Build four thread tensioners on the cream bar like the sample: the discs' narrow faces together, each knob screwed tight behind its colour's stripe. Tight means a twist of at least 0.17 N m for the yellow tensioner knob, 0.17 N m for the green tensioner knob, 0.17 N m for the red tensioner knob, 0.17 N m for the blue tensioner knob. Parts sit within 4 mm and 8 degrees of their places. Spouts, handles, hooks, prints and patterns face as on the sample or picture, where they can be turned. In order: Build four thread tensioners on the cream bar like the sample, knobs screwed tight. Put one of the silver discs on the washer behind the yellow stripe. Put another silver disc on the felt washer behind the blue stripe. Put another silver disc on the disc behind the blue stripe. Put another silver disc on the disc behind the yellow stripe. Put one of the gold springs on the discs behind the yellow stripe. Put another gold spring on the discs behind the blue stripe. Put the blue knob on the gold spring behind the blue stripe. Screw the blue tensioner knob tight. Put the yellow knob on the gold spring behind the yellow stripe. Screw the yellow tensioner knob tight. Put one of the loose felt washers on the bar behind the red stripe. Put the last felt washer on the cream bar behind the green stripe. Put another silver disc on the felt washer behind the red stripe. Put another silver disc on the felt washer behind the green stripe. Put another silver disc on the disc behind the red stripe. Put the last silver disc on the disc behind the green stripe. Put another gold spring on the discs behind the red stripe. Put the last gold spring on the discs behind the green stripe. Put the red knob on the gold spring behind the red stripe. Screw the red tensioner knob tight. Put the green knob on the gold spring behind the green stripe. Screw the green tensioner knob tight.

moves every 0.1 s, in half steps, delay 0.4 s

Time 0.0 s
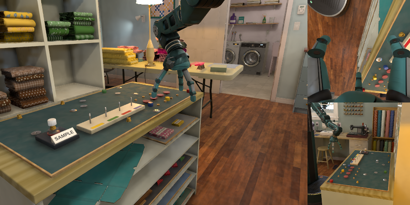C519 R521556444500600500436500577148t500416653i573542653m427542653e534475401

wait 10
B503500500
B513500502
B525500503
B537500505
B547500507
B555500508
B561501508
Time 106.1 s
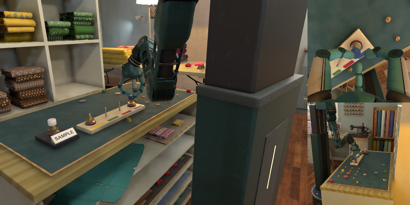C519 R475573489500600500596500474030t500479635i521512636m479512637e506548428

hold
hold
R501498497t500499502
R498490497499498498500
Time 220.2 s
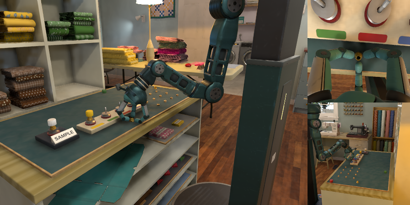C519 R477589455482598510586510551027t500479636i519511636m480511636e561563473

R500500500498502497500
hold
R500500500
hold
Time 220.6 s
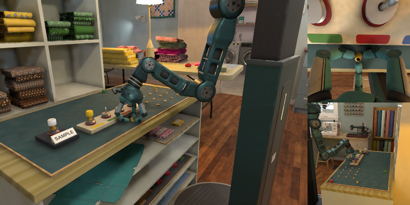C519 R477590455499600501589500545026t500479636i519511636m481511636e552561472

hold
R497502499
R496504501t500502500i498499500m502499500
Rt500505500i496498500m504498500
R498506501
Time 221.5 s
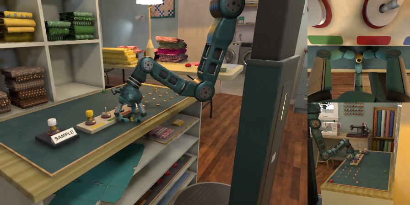C519 R476590455500600500590500545025t500480636i518510636m482510636e551561472

Rt500501499i497498498m503498498
Rt500505496i491495494m508495494
R500504500t500510493i486492489m513492489
R500492500t500511493i485491489m514492489
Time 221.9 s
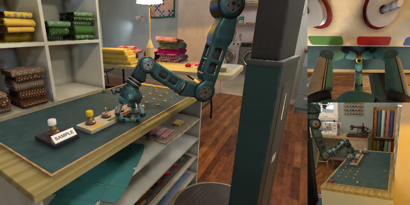C519 R476590455499600500590501545015t500485637i514508636m486508636e551561472

R498478501
R496456505
R492438510500502500500i485491488
R480430525500508500500
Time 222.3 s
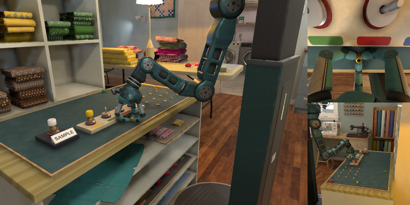C519 R476590455500600500590500545015t500485636i514508636m486508636e551561472

R466432539499512498500
R454448551499514498500
R448470560502514499500
R455490555502512499500
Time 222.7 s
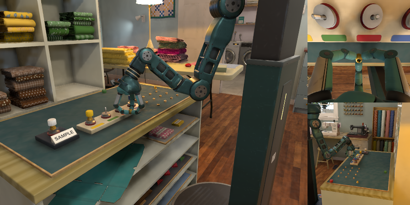C519 R475580457499600500590501543015t500485636i514508636m486508636e547560472

R465506542500510500500
R479516523
R493520507501502502500
R501516502
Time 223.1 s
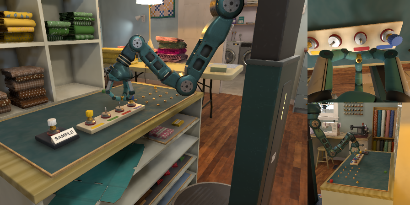C519 R465570468500600500594500534015t500485636i514508636m486508636e534555474

hold
R500500500
hold
hold
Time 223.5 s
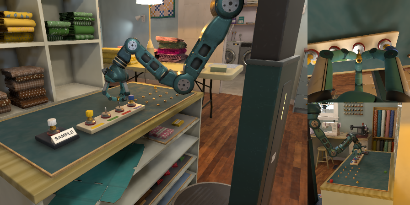C519 R461574473500600500595500530015t500485636i514508636m486508636e531554477

R500502500
R500504500
R500508500
R500512500
R500518500
R500522500
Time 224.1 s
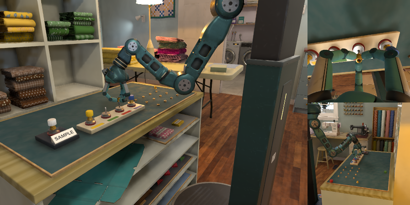C519 R461574473500600500595500530015t500485636i514508636m486508636e532554476

R500520500
R500516500t500508494i488493491m511494492
R500512500t500503498i496497497m504498498
R500508500t500499500i501500500m499500500
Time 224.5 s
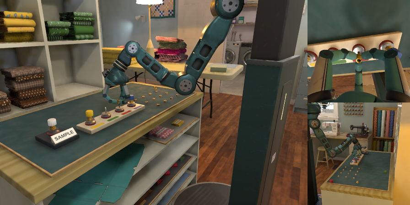C519 R461577473500600500595500530015t500485636i514508636m486508636e534555476

Rt500498500i501501500m499501500
Rt500497500i502501500m498501500
Rt500497500i503502500m497502500
Rt500496500i503502500m496502500
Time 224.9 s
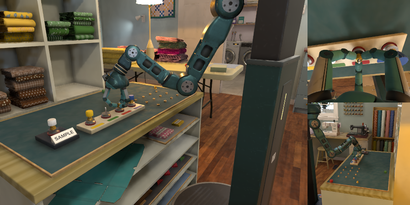C519 R461581473500600500595500530015t500485636i514508636m486508636e535556476

hold
R501494502
R501480502
R504464509500502500500
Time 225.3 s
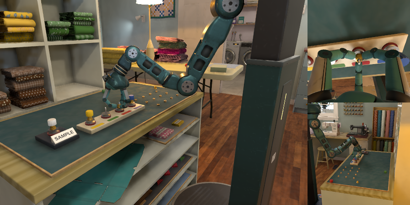C519 R461581473500600500595500530020t500482636i516509636m485509636e535556476

R511448531500508500500
R519444555500514500500
R528458580500520500500
R534474597499526498500
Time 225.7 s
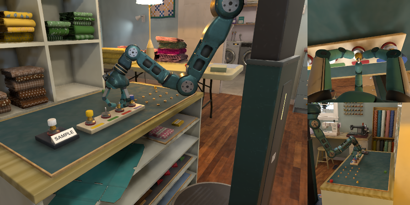C519 R461579473500600500595500530025t500479636i518510637m482511636e535556476

R536488603499528498500
R536496603502528499500
R536500603502528499500
R536502603502530499500
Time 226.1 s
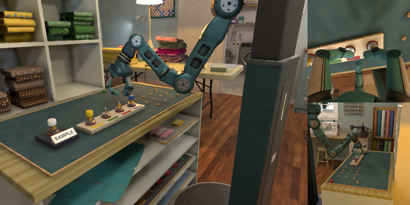C519 R465569484499600500598501521026t500479636i518510637m482511636e532554481

R536504603502530499500
R536504603500528500500
R536504603500528500500
R536506603502528499500
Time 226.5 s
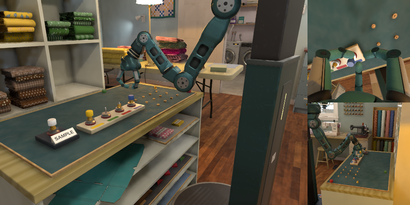C519 R473567507500600499600500499026t500479636i518510637m482511636e536555489

R536506603503526501500
R536508603503524501500
R536510603502524499500
R536514603502524499500
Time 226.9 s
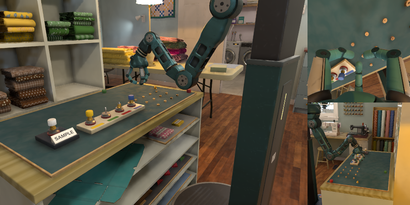C519 R480568527500600499598500480026t500479636i518510637m482511636e539554498

R536518600502522499500
R535520599502522499500
R533526595501520502500
R531536587501516502500
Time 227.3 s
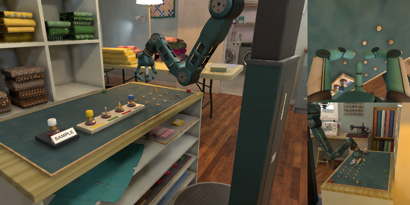C519 R490570552500600499591500458026t500479636i518510637m482511636e541552507

R525542567503512501500
R515542545503508501500
R507538522
R502528506
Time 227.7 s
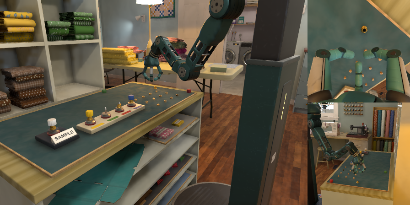C519 R498575574500600499583500444026t500479636i518510637m482511636e544548516

R500514500502500499500
hold
hold
hold
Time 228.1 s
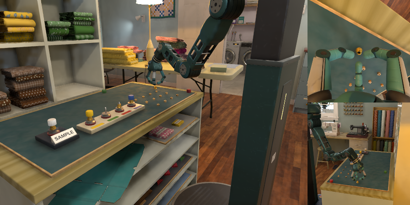C519 R501583585499600499579500439026t500479636i518510637m482511636e546547520

hold
R499512498
R499524498
R500526500
R500520500t500504500i498499500m502499500
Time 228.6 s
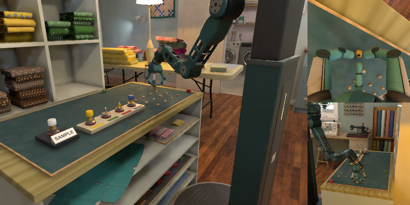C519 R502585585500600500579500439026t500479636i518510637m482511636e546547519

R502514499t500506500i496497500m504498500
R500508500
Rt500504500i496498500m504498500
Rt500503500i496498500m504498500
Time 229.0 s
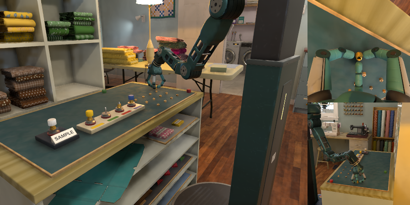C519 R501589585500600500579500439026t500479636i518510637m482511636e546548519

R499506498t500503500i496498500m504498500
Rt500501499i497498498m503499498
Rt500505496i491495494m508495494
Rt500509493i486492489m513492489
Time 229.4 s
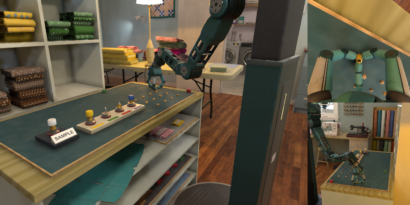C519 R502591585500600501579500439017t500485636i515509636m485509636e547548518

R499504498t500510492i485491488m515492488
R499492498
R498476494
R494456483500498500500
R487444465500494500500t500510493
R477444443500488500500
